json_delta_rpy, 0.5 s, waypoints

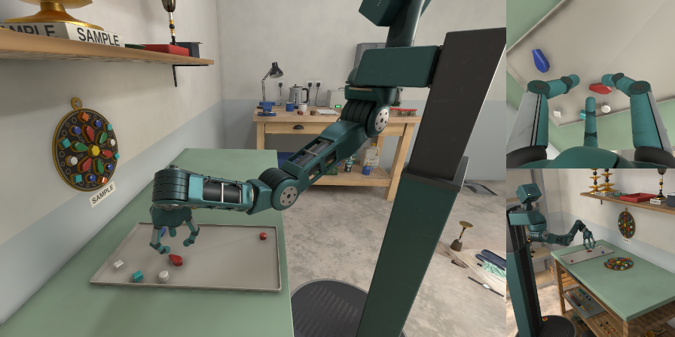R 333 509 56, 18 -6 -98, -94 29 -19, 41, tips 0 -29 153, 25 14 153, -25 14 153. Base. Camera -153 714 478, 63 -66 -40, -72 -69 0

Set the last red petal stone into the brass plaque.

{"arm": {"position": {"x": -18.7, "y": 12.8, "z": -7.7}, "rotation": {"roll": 0.5, "pitch": 0.9, "yaw": 0.0}, "index": {"index_x": 0.3, "index_y": -0.4, "index_z": 0.0}, "middle": {"middle_x": 0.8, "middle_y": 0.1, "middle_z": 0.2}}, "base": {"forward": -0.2, "left": 0.0, "turn_left": 0.0}}
